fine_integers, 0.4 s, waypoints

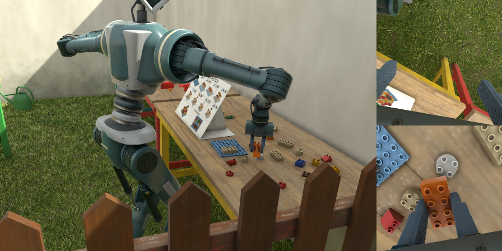R 378 -314 61, 0 1 -100, 65 -76 -1, 31. L 199 431 283, 0 0 -100, -1 100 0, 110. Base. Camera -615 -1077 653, 58 72 -37, 78 -62 2
37824,-31431,6131,-29422,-10761,-133,3063,19901,43147,28263,120,-31389,-50,11000,0,0,0

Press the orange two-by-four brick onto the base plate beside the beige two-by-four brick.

35575,-17842,6627,-26954,-15863,-28,46,19914,43150,28259,118,-31390,-44,11000,0,-2,0
